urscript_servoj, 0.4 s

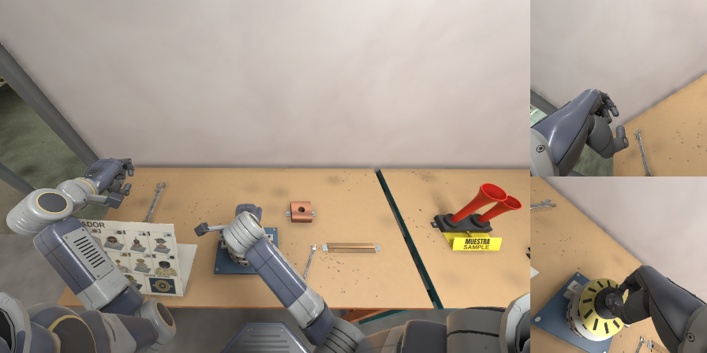R joints -61 16 16 93 -29 -80 41, 418 67 185, 0 1 -100, 100 4 0, 6, tips 14 31 124, 15 60 125, 7 45 64, -10 41 56, -22 42 51. L joints 31 17 11 110 35 -78 -35, 494 390 331, 41 0 -91, -91 0 -41, 9, tips 17 -30 106, 18 -64 108, 7 -44 74, -10 -40 66, -21 -39 60. Torso joints 803. Base. Head 0 50. Camera 110 1 809, 64 0 -77, 0 -100 0
servoj([-1.0731, 0.2814, 0.2733, 1.6206, -0.4994, -1.3986, 0.7203]) # right
rq_move(238) # right
set_thumb([0.014, 0.031, 0.124]) # right
set_index([0.015, 0.060, 0.125]) # right
set_middle([0.007, 0.045, 0.064]) # right
set_ring([-0.010, 0.041, 0.056]) # right
set_little([-0.022, 0.042, 0.051]) # right
servoj([0.5477, 0.3007, 0.1970, 1.9153, 0.6105, -1.3603, -0.6173]) # left
rq_move(230) # left
set_thumb([0.017, -0.030, 0.106]) # left
set_index([0.018, -0.064, 0.108]) # left
set_middle([0.007, -0.044, 0.074]) # left
set_ring([-0.010, -0.040, 0.066]) # left
set_little([-0.021, -0.039, 0.060]) # left
set_torso([0.803])
set_base([0.000, 0.000, 0.0000])
set_head([0.0013, 0.8715])

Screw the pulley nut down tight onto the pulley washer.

servoj([-1.1341, 0.4012, 0.2671, 1.4714, -0.7060, -1.5939, 1.1201]) # right
rq_move(255) # right
set_thumb([0.019, 0.058, 0.114]) # right
set_index([0.020, 0.036, 0.115]) # right
set_middle([0.007, 0.045, 0.063]) # right
set_ring([-0.010, 0.043, 0.055]) # right
set_little([-0.021, 0.042, 0.051]) # right
set_little([-0.021, -0.040, 0.060]) # left
set_base([0.000, 0.000, 0.0004])
